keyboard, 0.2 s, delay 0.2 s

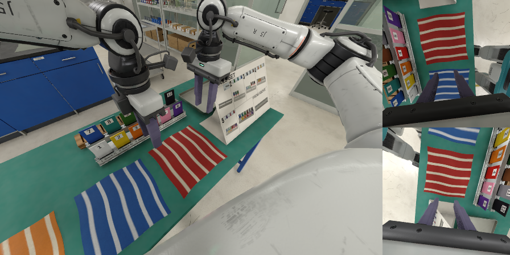R 46 310 387, 0 100 0, -67 0 74, 46. L -115 310 240, -1 100 0, 67 0 -74, 46. Base. Head -27 48. Camera 543, 0 74 67, 100 0 0

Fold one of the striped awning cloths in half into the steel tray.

R> d3 f26 w2 L> d3 f25 w2
